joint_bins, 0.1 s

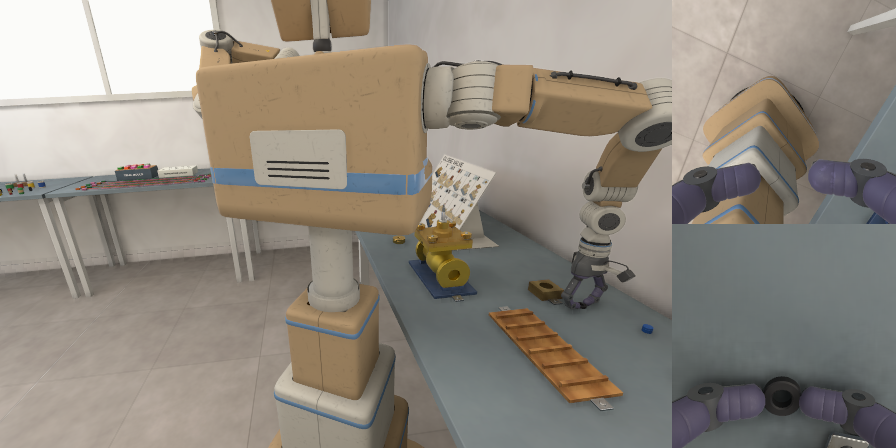R joints 71 76 -121 85 -40 -1 -31, 239 -560 -1, 0 0 -100, -66 75 0, 18, tips 0 -18 130, 0 16 131. L joints 132 35 -117 123 -71 27 -39, 327 249 317, 0 0 -100, 84 -54 0, 25, tips 0 21 130, 0 -20 131. Torso joints 639. Base. Camera -650 -309 504, 86 38 -34, 39 -92 -5

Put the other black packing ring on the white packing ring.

128 128 128 128 128 128 128 3 128 130 127 128 125 126 128 128 128 128 128 128 128 51 128 128 128 128 128 128 128 128 128 128
